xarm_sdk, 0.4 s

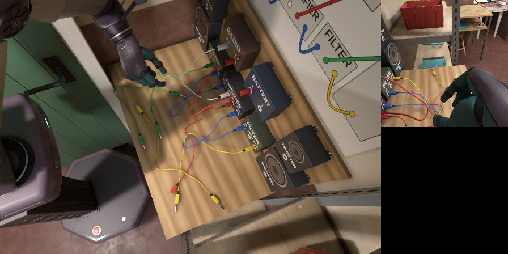R 482 97 301, 57 -24 -78, -39 -92 -1, 12, tips 15 28 124, 15 66 126, 6 44 74, -10 40 66, -21 39 60. Base. Camera 404 -233 892, 15 27 -95, 92 -38 4
arm.set_servo_cartesian([481.8, 96.9, 300.7, -179.6, -38.4, -23.0])
arm.set_gripper_position(105)
arm.move_thumb(15.0, 28.2, 124.3)
arm.move_index(15.5, 66.3, 125.7)
arm.move_middle(6.1, 43.8, 73.9)
arm.move_ring(-9.8, 40.1, 66.2)
arm.move_little(-21.4, 38.6, 59.7)
base.move(0.0, 0.0, 0.0)

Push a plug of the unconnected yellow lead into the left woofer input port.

arm.set_servo_cartesian([477.0, -5.5, 232.6, -179.7, -38.9, -37.8])
arm.set_gripper_position(106)
arm.move_thumb(15.3, 28.2, 124.3)
arm.move_index(15.3, 66.2, 125.7)
arm.move_middle(6.3, 43.8, 73.8)
arm.move_ring(-9.9, 40.1, 65.9)
arm.move_little(-21.2, 38.6, 59.7)
base.move(0.2, 0.1, 0.0)
